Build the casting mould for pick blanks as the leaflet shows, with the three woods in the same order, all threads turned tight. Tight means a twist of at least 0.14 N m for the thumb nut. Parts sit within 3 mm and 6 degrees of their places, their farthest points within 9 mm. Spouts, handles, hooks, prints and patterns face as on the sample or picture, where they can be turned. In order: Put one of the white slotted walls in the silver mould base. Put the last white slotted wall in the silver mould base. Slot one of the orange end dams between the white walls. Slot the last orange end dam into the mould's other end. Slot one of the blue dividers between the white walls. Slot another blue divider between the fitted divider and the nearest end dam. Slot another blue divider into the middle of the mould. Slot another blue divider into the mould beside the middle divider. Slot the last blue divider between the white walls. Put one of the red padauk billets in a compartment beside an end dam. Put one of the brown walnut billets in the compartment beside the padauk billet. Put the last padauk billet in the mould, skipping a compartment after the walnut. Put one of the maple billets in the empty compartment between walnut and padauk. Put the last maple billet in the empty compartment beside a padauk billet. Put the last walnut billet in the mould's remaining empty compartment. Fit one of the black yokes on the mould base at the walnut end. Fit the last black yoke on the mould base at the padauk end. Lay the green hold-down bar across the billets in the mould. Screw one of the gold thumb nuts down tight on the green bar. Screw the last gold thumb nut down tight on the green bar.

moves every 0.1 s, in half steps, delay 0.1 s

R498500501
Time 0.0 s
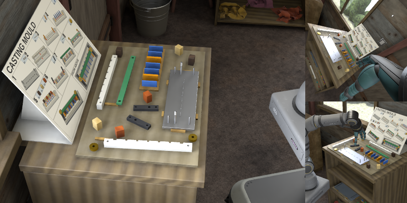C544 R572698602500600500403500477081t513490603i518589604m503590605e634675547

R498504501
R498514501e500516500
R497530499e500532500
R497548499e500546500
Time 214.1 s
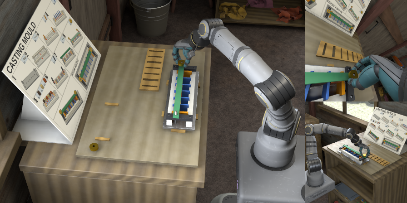C544 R522758573500600500432500573019t513523604i520556605m505555604e579713487

R497498500500540500500
R497498500500522500500
hold
hold
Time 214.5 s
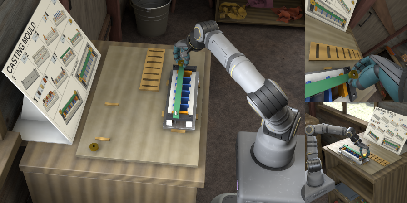C544 R522758573500600500448500586019t512523604i520556605m505555605e574717483

hold
R497496500500524500500
R497496500500544500500
R497498500500540500500e454540479
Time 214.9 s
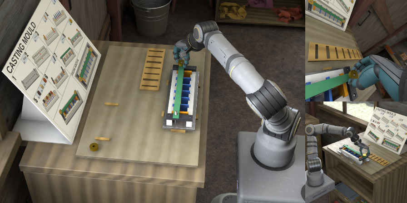C544 R522758573500600500452500587019t512524604i520556605m505555605e573718482

R498498501500522500500
hold
hold
hold
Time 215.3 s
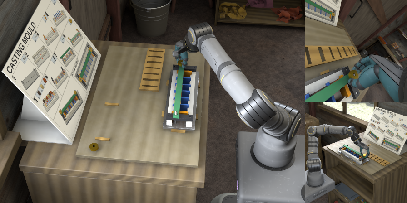C544 R522758573500600500468500595019t511524604i520556605m505555605e567723480

R497496500500524500500t505519494m500491496
R497496500500542500500
R497498500502540499500
hold
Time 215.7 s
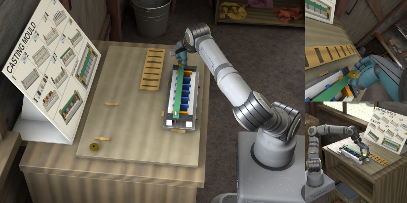C544 R522758573500600499479501598019t513524604i520556605m505555605e564726479

R498498501500508500500
hold
hold
R498496501500522500500
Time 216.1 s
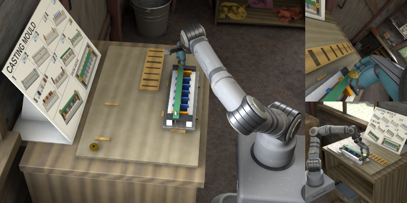C544 R522758573500600500489500599019t513524604i520556605m505555604e561728479

R498496501500542500500
R498496501501540502500t502519494m500492497
R498498501501522502500
hold
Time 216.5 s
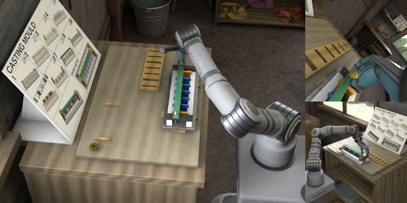C544 R521758573500600500506500600019t513524604i520556605m505555604e557732479

hold
hold
R498496501500524500500
R498496501500544500500e462532516
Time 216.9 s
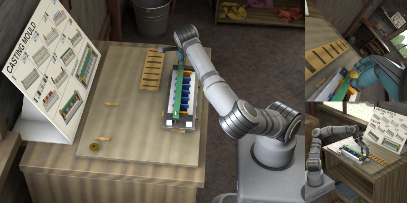C544 R521758573500600500509500600019t513524604i520556605m505555604e556732479

R498498501500540500500
R498498501500522500500
hold
hold
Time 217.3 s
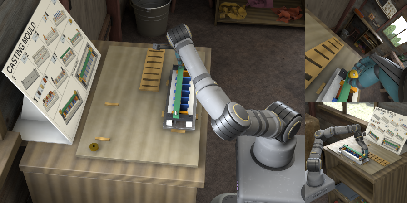C544 R521758573500600500529500596019t513524604i520556605m505555605e551736481

hold
R500496500500522500500
R500496500500542500500
R498496501500540500500
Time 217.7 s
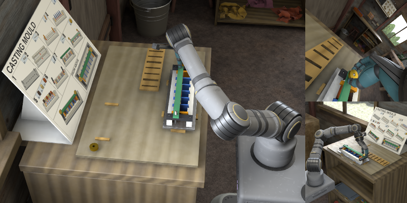C544 R521758573500600500533500594019t513524604i520556605m505555605e551737482

R498496501500522500500
hold
hold
hold
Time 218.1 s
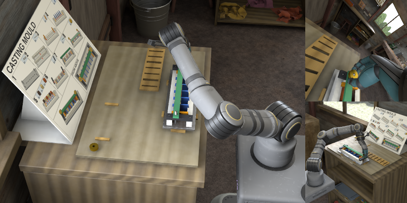C544 R521758573500600500549500587019t513524604i520556605m505555605e547739485

R501496502500494500500t501509497i499495499m500496498
R501498502500490500500t500501500i500499500m500499500
R501498502500490500500t500499500i500501500m500501500
R500498500t500499500i500502500m500502500
Rt500499500i500502500m500503500
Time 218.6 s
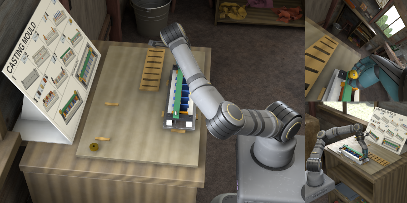C544 R521758573500600500545500589022t513522605i520557605m505556605e548738484

R498498501500492500500t500498500i500503500m500503500
R498498501500454500500t500493500i500506500m500506500e528480477
R501500502500412500500t500494500i500504500
R503500500500382500500i500502500
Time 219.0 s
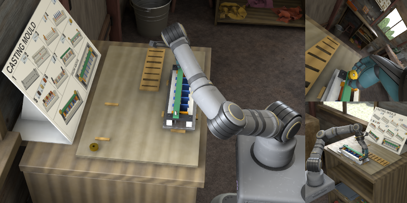C544 R521757573500600500537500593029t513519605i520561605m505560605e550737483

R501500502500374500500e614400492
R500500503500372500500
R500502503502372499500e624396562
R501502502502370499500
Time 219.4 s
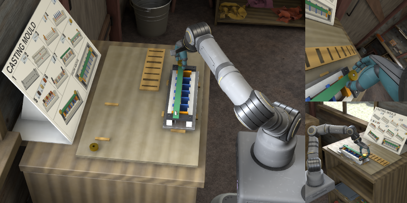C544 R521757572500600499464500593035t513515605i520563605m505564605e569721480

R501504502500370500500e599426613
R500502503500370500500
R498502504500370500500
R500500503500370500500
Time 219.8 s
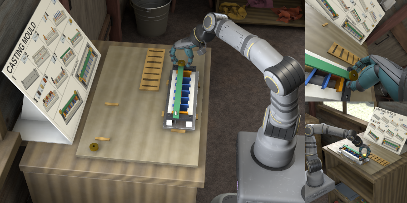C544 R521757572500600499408500539035t513515605i520563605m505564605e587706499

R500502503500370500500
R501500502500370500500
R498500501498370501500e507538660
R500500503498372501500
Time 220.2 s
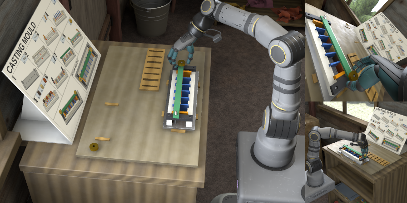C544 R521757572501600500408501460035t513515605i520563605m505564605e594705526

R500502503498380501500
R500502503500418500500
R498502501500458500500
hold
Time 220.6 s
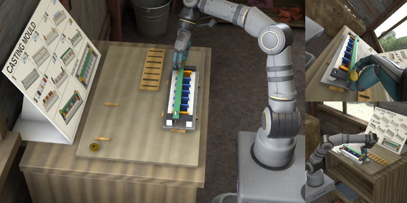C544 R521757573500600500457500409035t513515605i520563605m505564605e590714548

hold
hold
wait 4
R499500498500496500500t500507500i500495500m500495500
R497500500499490498500t500512500i500489500m500489500
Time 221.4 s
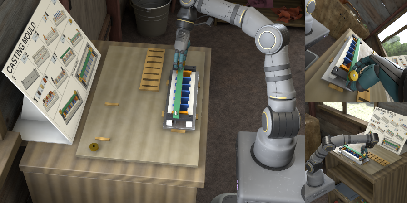C544 R521757573500600500462500407035t513516605i520563605m505563605e589715549

Ri500489500m500489500
R497500500500494500500t500500499i500495500m500495500
Rt500505498i499498499m500500499
R500500500500506500500t501514496i499495498m500496498
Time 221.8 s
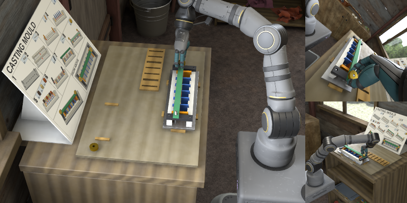C544 R521757573500600500467500406022t513520605i521555606m505555606e588716551

R500498500500544500500t502522493i498492497m500493497
R499498498502586499500t502523493i499490497m500491497
R499498498502618499500
R499498498500622500500
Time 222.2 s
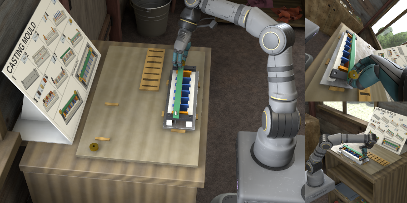C544 R521757573500600500439500421019t512523604i520555605m506555605e591712545

R500498500498586501500t503522492
R500498500500544500500
hold
hold
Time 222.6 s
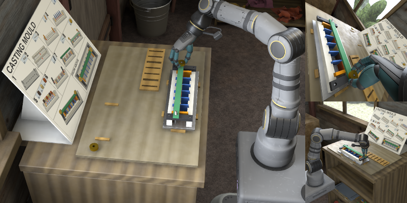C544 R521757573500600500409500458019t511523604i521555605m506555605e594705528

hold
Rt505521493i498490497m499491496
hold
R498496497
hold
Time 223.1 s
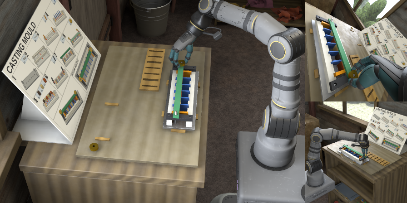C544 R521757573500600500409500458019t512523604i521555605m505555605e594705527

hold
R498496497500544500500
R498496497500588500500
R499496496501622502500e471498347
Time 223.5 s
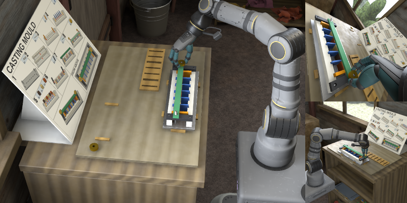C544 R521757573501600500407500464019t512523604i521555605m505554605e594705525

R498496497501622502500
R499496498501586502500
R499496498500544500500
R499496498500514500500
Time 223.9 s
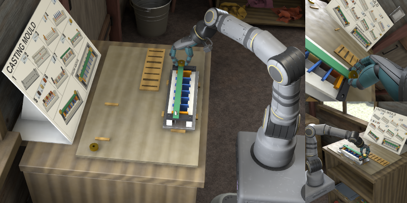C544 R521757573500600500405500531019t512523604i521555605m505555605e589705502

hold
hold
R499496498500544500500t506521492i498489496e471518452
R499494498500588500500
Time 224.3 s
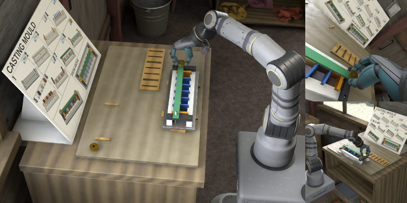C544 R521758573500600500407500536019t512523604i521555605m505555605e588706500

R498494497502622499500e405572386
R498496497500622500500
R497498500503588500500
hold
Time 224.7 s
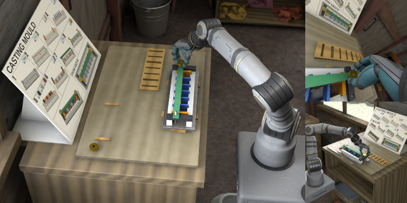C544 R521757572500600499444501583019t514524604i521556605m505555605e575716484

hold
R500496500500502500500
Rt503520493
R499496498500508500500
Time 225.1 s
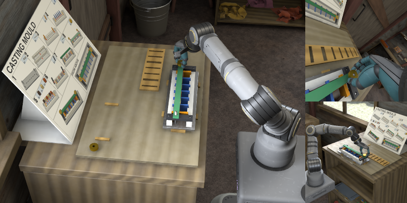C544 R521758573500600500461500592019t514524604i521556605m505555605e570720480

R499494498500544500500e449542486
R499494498500588500500
R497496500500618500500
R498496501500622500500e397588532
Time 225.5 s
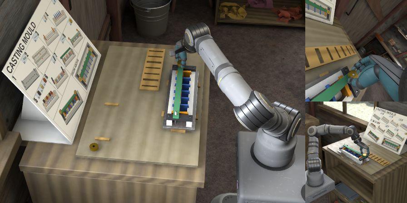C544 R521757572500600500483500599019t514524604i521556605m505555605e563726478

R500496500500586500500
R500496500500544500500
R500496500500514500500
hold
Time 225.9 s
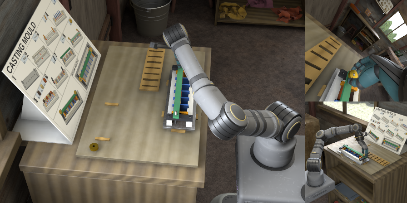C544 R521758572500600500538500592019t513524604i521556605m505555605e550738483

hold
R500494500500544500500
R500496500500590500500e459510566
R500496500500622500500e459496598
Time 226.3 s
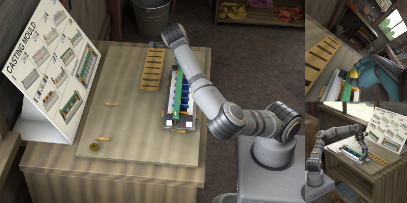C544 R521758572500600500545500589019t513524604i521556605m505555605e548739484

R501496502500622500500e476476608
R503494500500586500500
hold
hold
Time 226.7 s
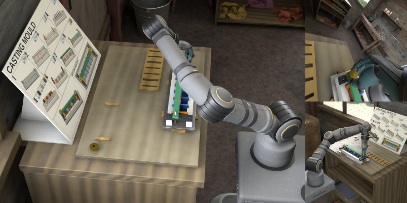C544 R521758572500600500591500540018t511524604i521555605m505555605e543737501

R500496500500502500500
R500496500
Rt506515496i497490497m500492497
R500496500500496500500t502505499i499497499m500497499
R500496500500490500500t500499500i500501500m500501500
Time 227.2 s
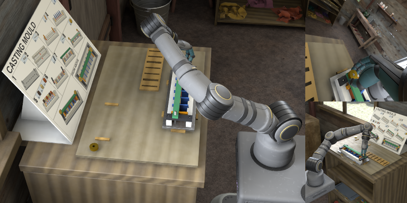C544 R521758572501600500593500536018t511524604i521555605m505555605e542737502

Ri501502500
Rt500499500i500502500m500502500
Rt500498500i500502500m500502500
R501498502500492500500t501494500i500505500m500506500
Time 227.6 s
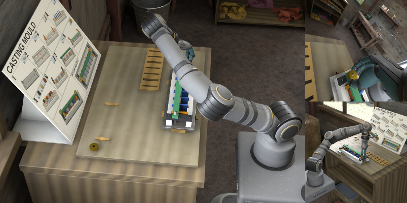C544 R521757572501600500592499540023t510522604i521558605m505557605e543737501

R501498502498454501500t501493500i500505500
R500498500498412501500t502495500i499504500
R500500500500382500500
R500500500500372500500m500501500
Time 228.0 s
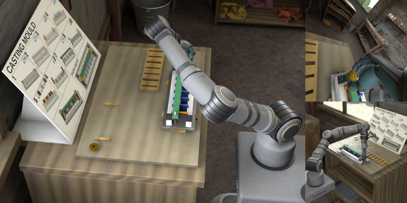C544 R521757572500600499580501560034t511516604i521563605m505563605e546734495

R501500502500370500500
R501500502500370500500
R500500500501372502500
R500500500501372502500
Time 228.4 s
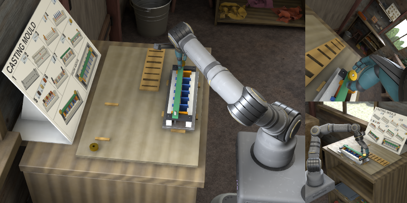C544 R521757572500600499512501599035t512515604i520564605m505563605e565722483

R500502503501372502500e629426566
R500504503502370499500
R498504504502370499500
R498504501502370499500
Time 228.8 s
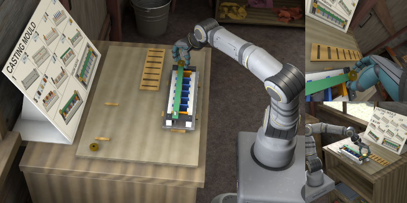C544 R521757572500600499438500578035t512515604i520564605m505564605e588708492

R497502502500370500500
R498500501500370500500
R500500503500370500500
R500500503501376502500
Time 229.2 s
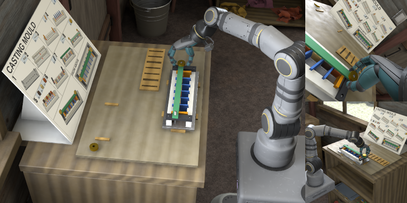C544 R521757572501600499400501510035t512515604i520564605m505564605e595704511

R500500503500414503500
hold
R500498500500488500500
hold
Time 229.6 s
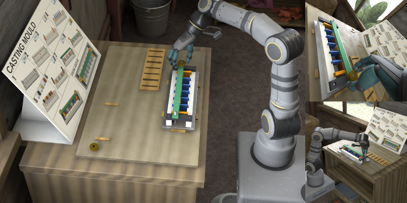C544 R521757573500600500411500454035t512515604i520564605m505564605e591706526

hold
hold
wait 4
R500502500
hold
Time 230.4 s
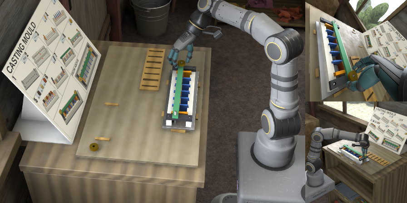C544 R521757572500600500412500453035t512515604i520564605m505564605e591706527

hold
R498500501
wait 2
R498500501500494500500t500505500i500495500m500495500
R498500501500490500500t500511500i500489500m500489500
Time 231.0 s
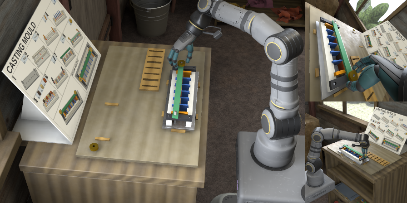C544 R521757573500600500412500453035t512516604i520563605m505563605e591706527

R498500501500490500500t500511500i500488500m500488500
Rt501505499i499498499m500498499
Rt501511497i499498499m500498498
R500500500500508500500t502519493i498494497m500494496
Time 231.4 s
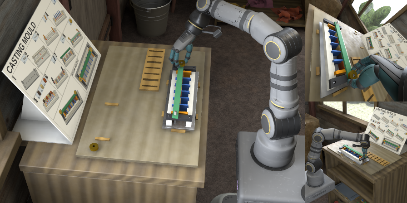C544 R521757573500600500414500449022t513522605i520556605m505556605e591706528

R497498500500544500500t502519493i499492497
R497498500500586500500t502520493i499489497m500491497
R496498498500618500500e520488390
R497498500500622500500t506520494i498491498m499491497
